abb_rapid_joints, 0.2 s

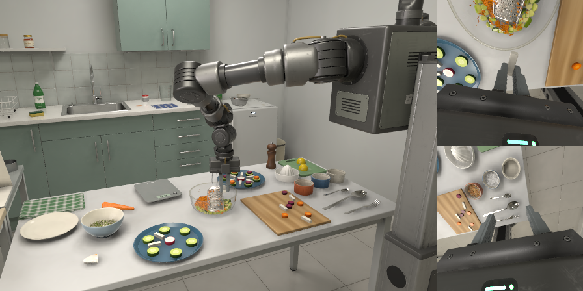R joints 111 35 -117 110 -71 11 -15, 500 -260 371, 0 0 -100, -3 -100 0, 60. L joints 78 56 -116 106 -57 -16 -62, 411 398 143, 0 0 -100, -32 -95 0, 12. Torso joints 895. Base. Camera -655 866 665, 88 -37 -29, -39 -92 -1
T_ROB_R: MoveAbsJ [111.2,34.6,-116.9,110.5,-70.5,11.3,-14.5], vmax, fine, tool0;
T_ROB_R: g_MoveTo 60.3;
T_ROB_L: MoveAbsJ [77.7,55.9,-115.8,105.7,-56.5,-15.8,-62.0], vmax, fine, tool0;
T_ROB_L: g_MoveTo 11.9;
Set_torso [895.3];
Set_base [0.0,0.0,0.0];

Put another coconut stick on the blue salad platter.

T_ROB_R: MoveAbsJ [111.2,34.6,-116.9,110.4,-70.5,11.3,-14.6], vmax, fine, tool0;
T_ROB_L: MoveAbsJ [76.9,61.3,-116.5,101.5,-53.7,-13.1,-74.2], vmax, fine, tool0;
T_ROB_L: g_MoveTo 9.5;
